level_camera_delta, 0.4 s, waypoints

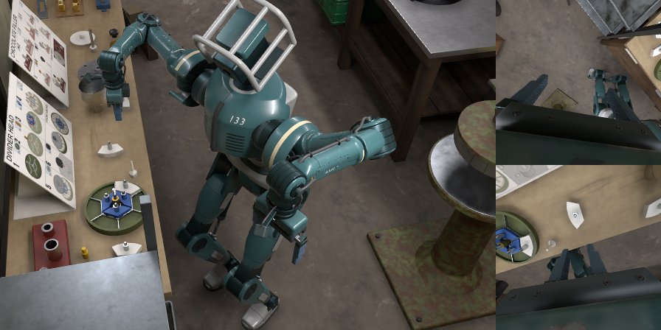R -375 1237 1375, 0 100 -1, -12 1 99, 33. L 110 1012 714, 0 100 0, -70 0 72, 110. Base. Camera 1426, 3 73 68, 100 -4 0

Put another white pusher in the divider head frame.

R474501646500495499500 L500500500500500500500 B500500500
